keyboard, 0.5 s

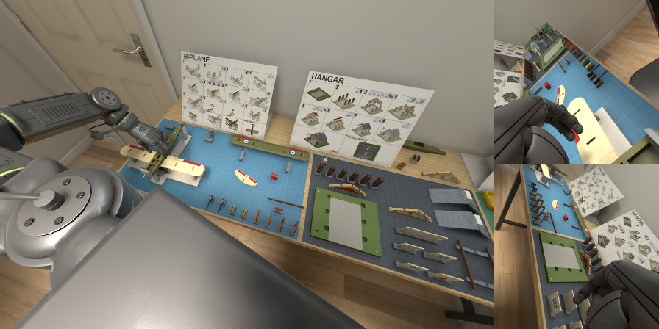R 511 386 -101, 0 100 0, -46 0 89, 28, tips 12 12 105, 13 67 105, 5 37 62, -9 34 55, -18 33 50. L -314 497 381, -1 100 2, -96 -1 27, 51, tips 13 -7 105, 20 -71 106, 6 -70 105, -8 -34 53, -18 -33 48. Base. Head 32 56. Camera 1430, 0 83 55, 100 0 0

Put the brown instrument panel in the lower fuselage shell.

L> d7 r5 s12 x1 ring 0 0 1 little 0 0 2
